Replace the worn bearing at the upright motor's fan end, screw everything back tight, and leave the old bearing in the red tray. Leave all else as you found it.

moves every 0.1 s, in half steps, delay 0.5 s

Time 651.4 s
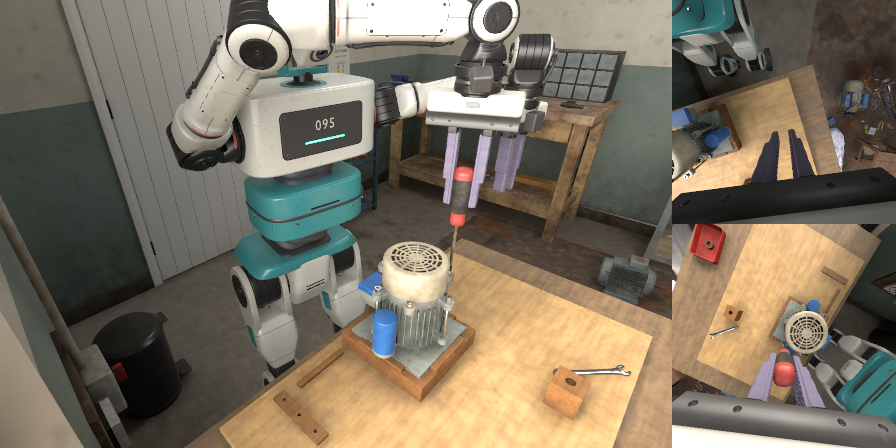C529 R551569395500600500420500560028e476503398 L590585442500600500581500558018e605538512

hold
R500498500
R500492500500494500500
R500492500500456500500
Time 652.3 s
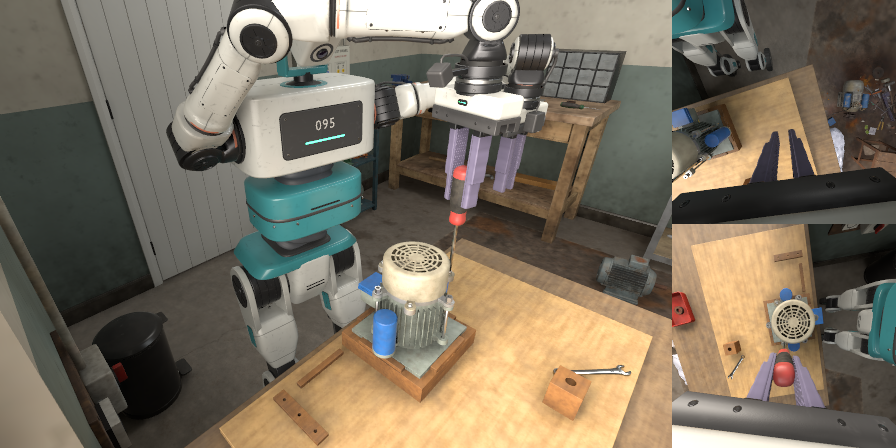C529 R551569395500600500449500586028e476502400 L590585442500600500581500558018e605538512

R503500500500396500500
R501500498500398500500
R500500500500398500500
R500500503500396500500
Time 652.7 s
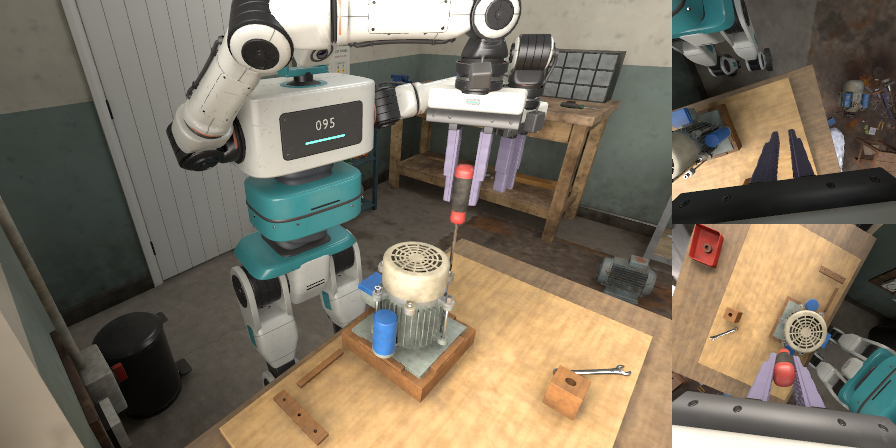C529 R551568395500600500404500528028e476505396 L590585442500600500581500558018e605538512

R502500501500396500500e504512491
R502500501502396501500
R500498503502396501500
R499500502500398500500
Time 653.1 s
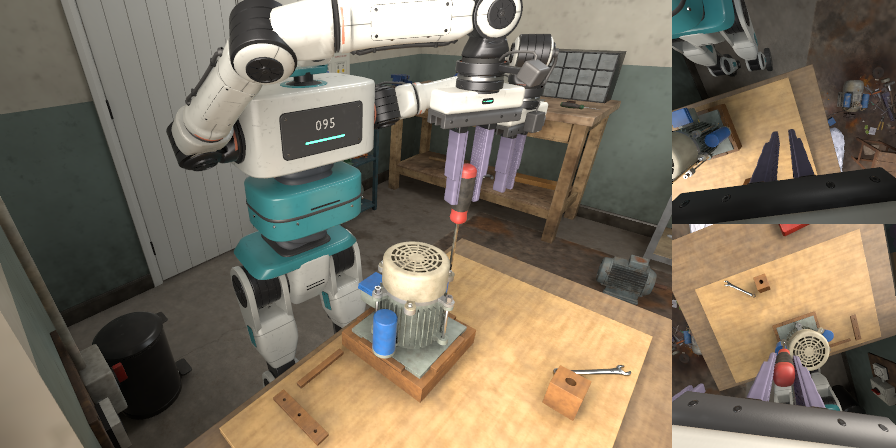C529 R552568395500600500413500451028e477509392 L590585442500600500581500558018e605538512

R499500502500398500500
R499500502500396500500
R500500500500396500500e503508495
R499500502500398500500
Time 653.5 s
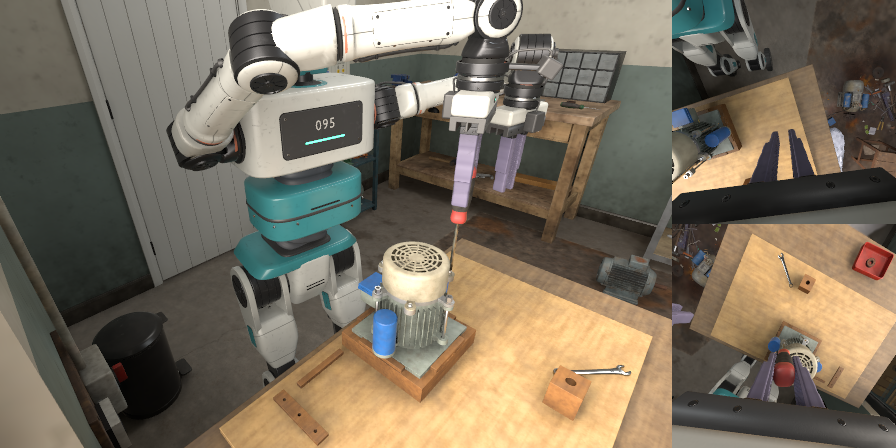C529 R552568395500600500474500403028e478512390 L590585442500600500581500558018e605538512

R499500502500398500500
R500500500500396500500
R500500500500396500500
R497500500499396502500
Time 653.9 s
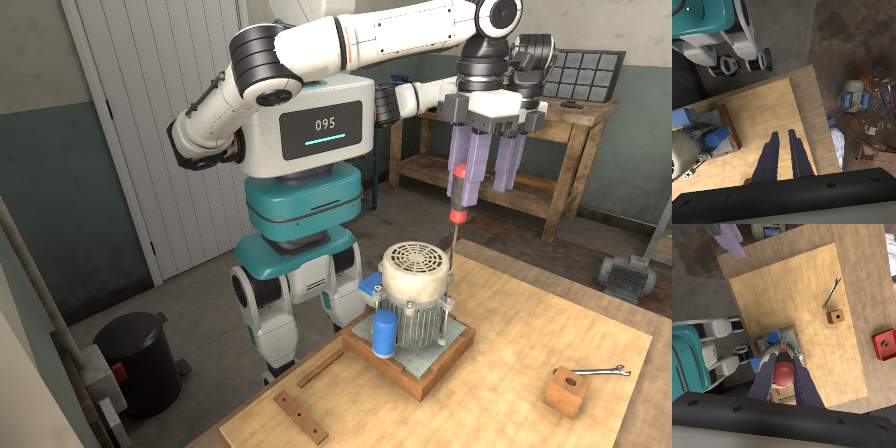C529 R552568396500600500551500414028e478515388 L590585442500600500581500558018e605538512

R497500500499396502500
R499500502502404501500
R500506500500442500500
R500512500500480500500
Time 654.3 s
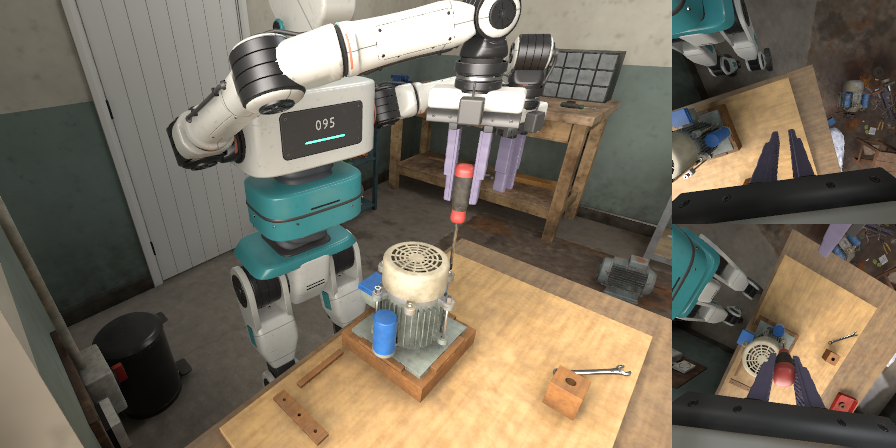C529 R552568396500600500597500476028e479518386 L590585442500600500581500558018e605538512

R500508500
R500506500500508500500
R500506500500544500500
R503506500500584500500e498486506
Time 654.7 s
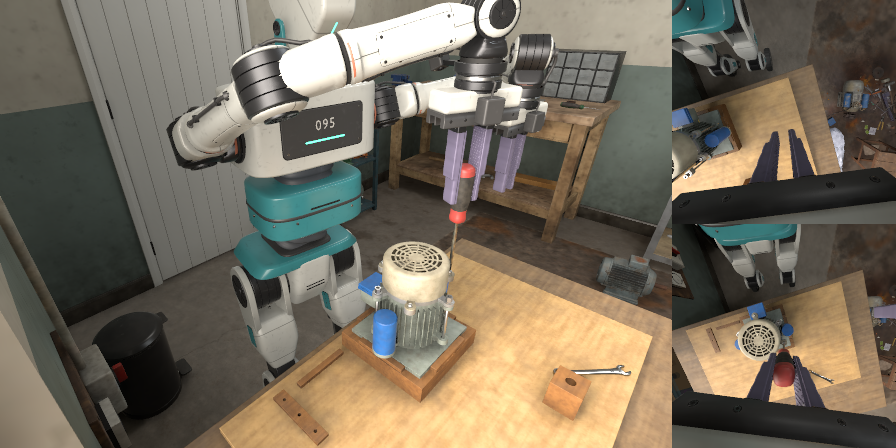C529 R551569396500600500589500546028e480521385 L590585442500600500581500558018e605538512

R503506500502602501500
R503506500500606500500
R502506501500606500500
R501506498500606500500
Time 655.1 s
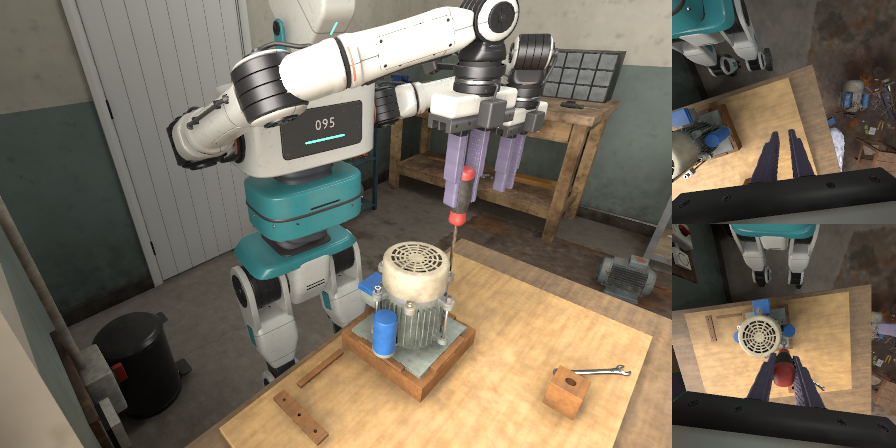C529 R551569396500600500590500544028e479521385 L590585442500600500581500558018e605538512

R501506498500606500500
R501506498500606500500
R501506498500604500500e496482512
R501506498500604500500
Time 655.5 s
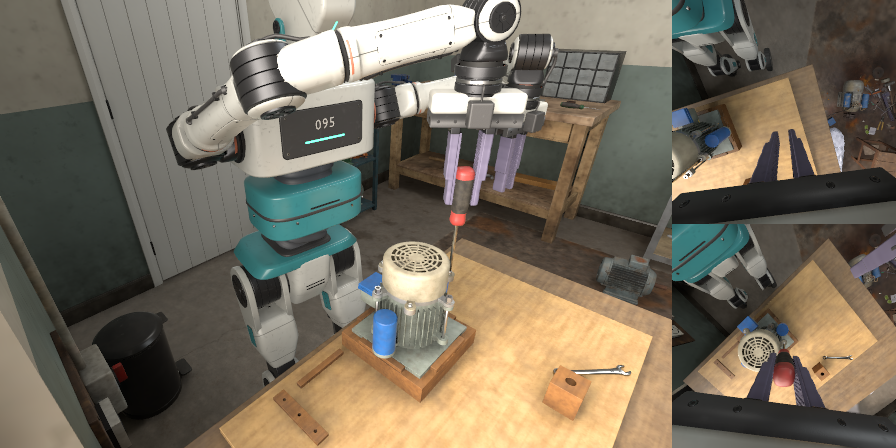C529 R552569396500600500595500470028e479518386 L590585442500600500581500558018e605538512

R500506500499606502500
R501506498499606502500
R501506498500606500500
R498506499500606500500
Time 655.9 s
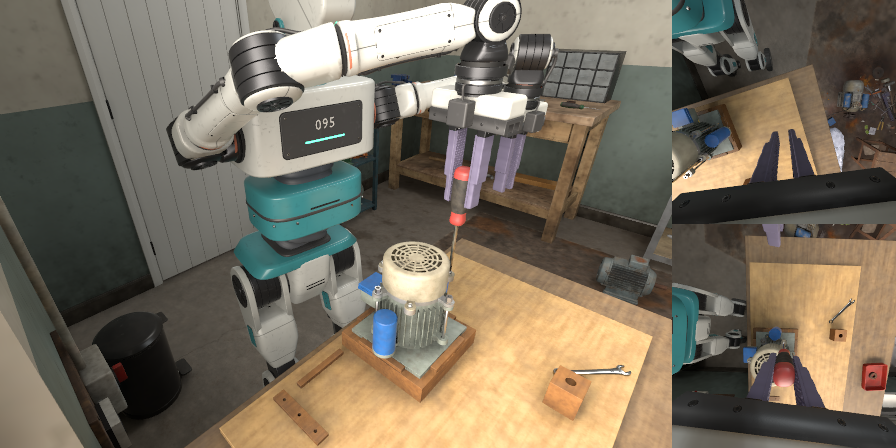C529 R552570396500600500546500411028e478515388 L590585442500600500581500558018e605538512

R498506499500606500500
R500506500500606500500
R500506500499606502500
R500504500499606502500e499480519
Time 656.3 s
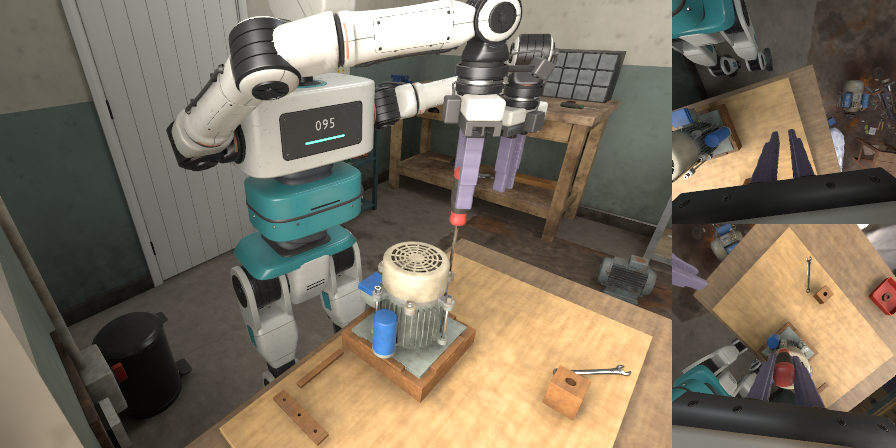C529 R552570395500600500469500405028e478512390 L590585442500600500581500558018e605538512

R500504500500606500500
R498506499500606500500
R500504500500604500500
R499504502499604502500
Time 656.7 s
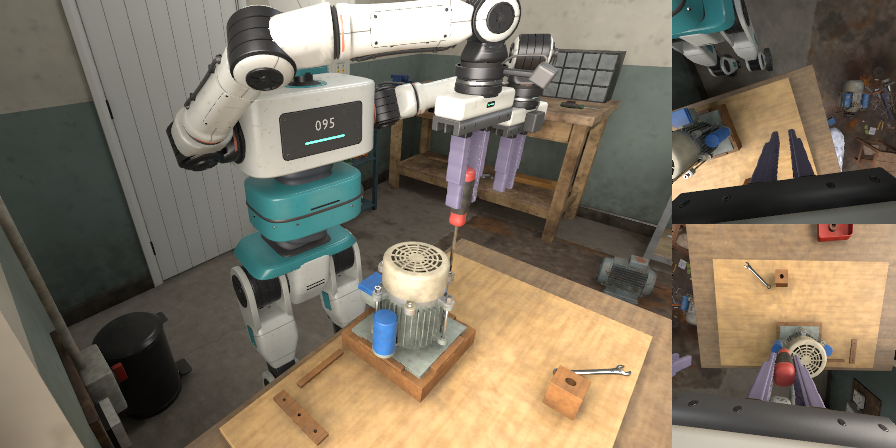C529 R552570395500600500410500456028e477509392 L590585442500600500581500558018e605538512

R499504502499604502500e500480527
R499504502500598500500
R500504500500562500500
hold
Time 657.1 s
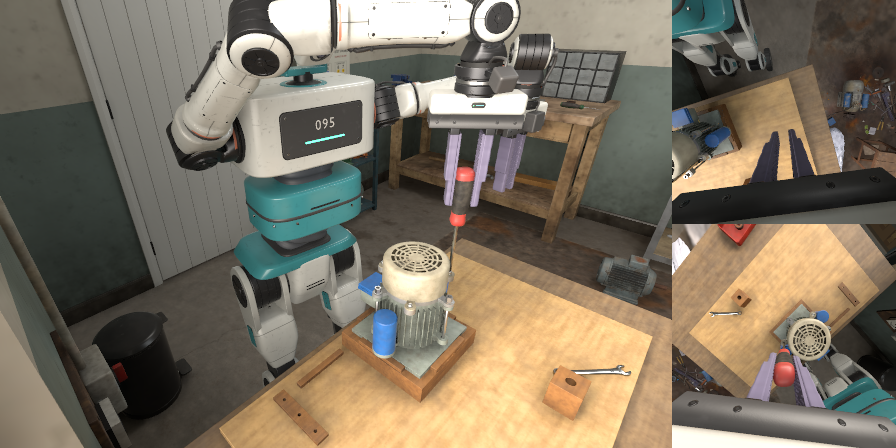C529 R551570395500600500406500534028e476505396 L590585442500600500581500558018e605538512

hold
hold
R500498500
R500492500500494500500
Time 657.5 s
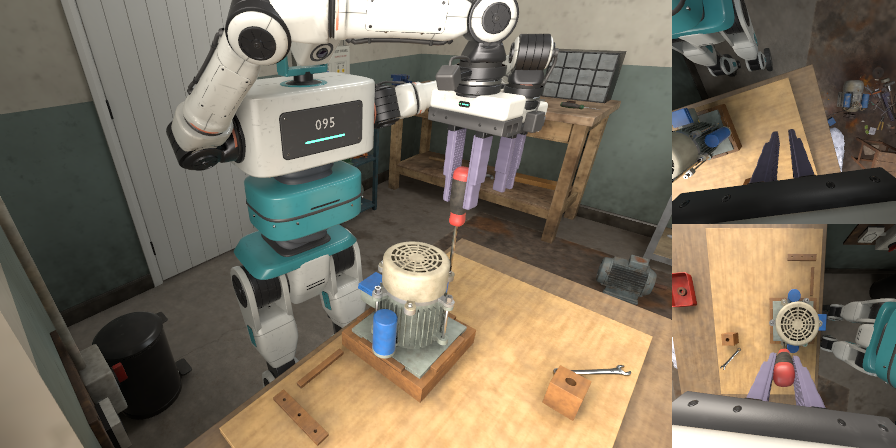C529 R551570395500600500452500587028e476501400 L590585442500600500581500558018e605538512

R500492500500458500500
R500496500500418500500
R501500498500400500500
R501498498500396500500
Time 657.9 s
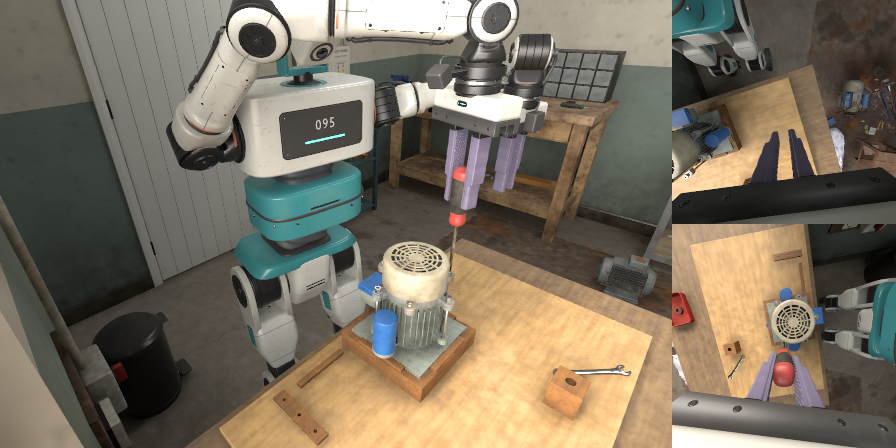C529 R551570395500600500455500589028e476501400 L590585442500600500581500558018e605538512

R503498500500396500500
R502500501500398500500
R502500501500398500500
R500500500500398500500
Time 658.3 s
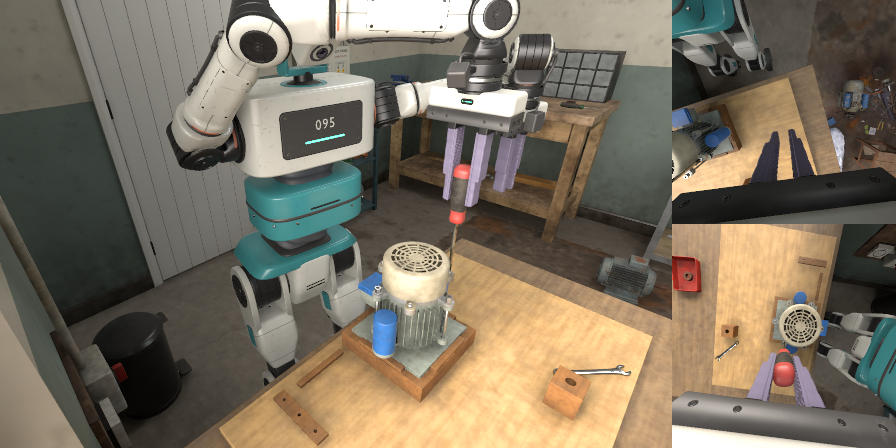C529 R551569395500600500416500555028e476503397 L590585442500600500581500558018e605538512

R501500498500396500500e501512491
R500500500500396500500
R500500503500398500500
R502500501500398500500
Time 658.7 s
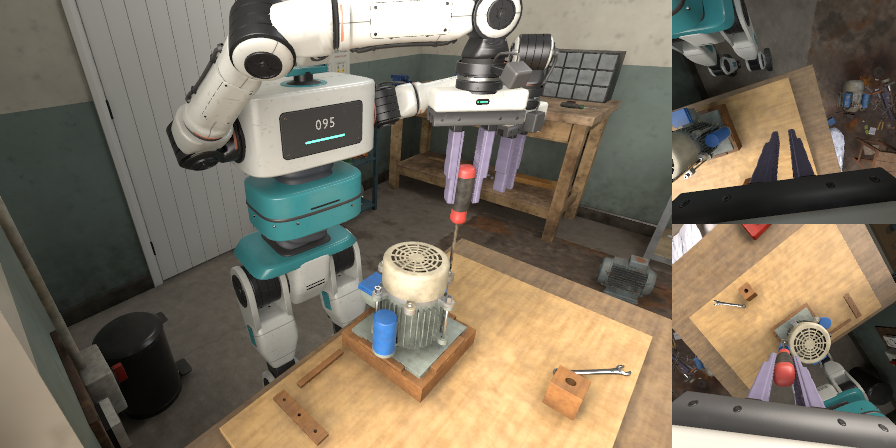C529 R552569395499600500402499479028e477507393 L590585442500600500581500558018e605538512

R502500501500396500500
R500500503502396501500
R499500502502396501500
R500500500500396500500
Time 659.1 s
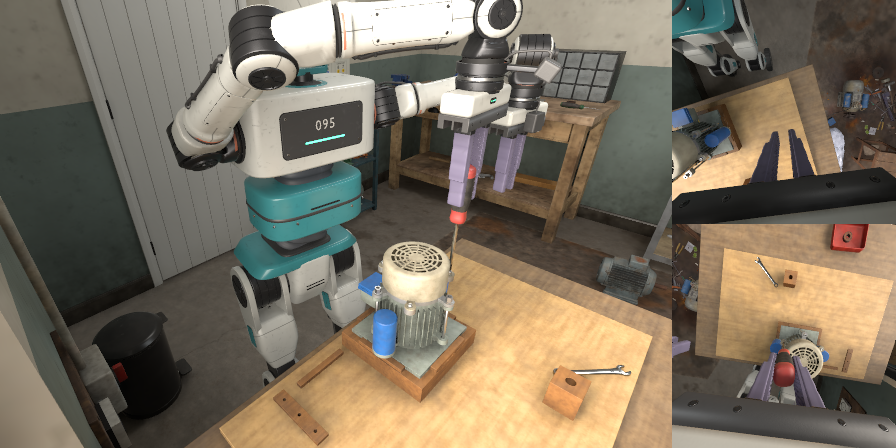C529 R552569395500600500446500416028e477510391 L590585442500600500581500558018e605538512

R499500502500398500500e501508496
R499500502500398500500
R499498502500396500500
R500500500500396500500
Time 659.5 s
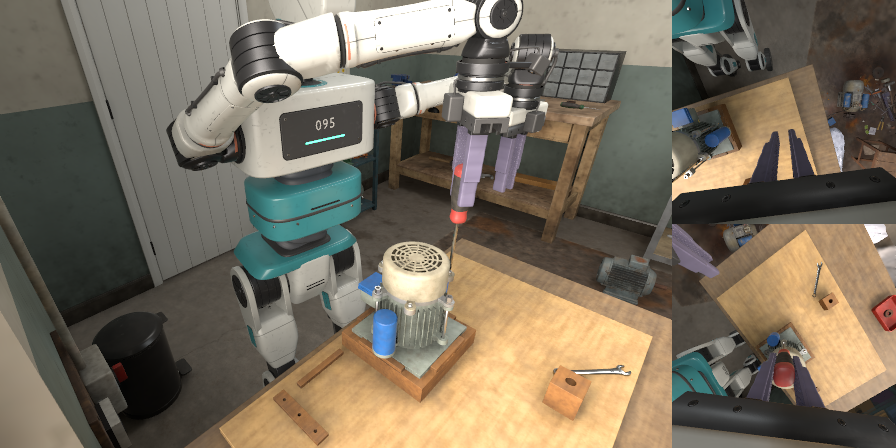C529 R552569396500600500523500403028e478514388 L590585442500600500581500558018e605538512

R498500499500398500500
R497500500500398500500
R497500500499396502500
R499502502499404502500
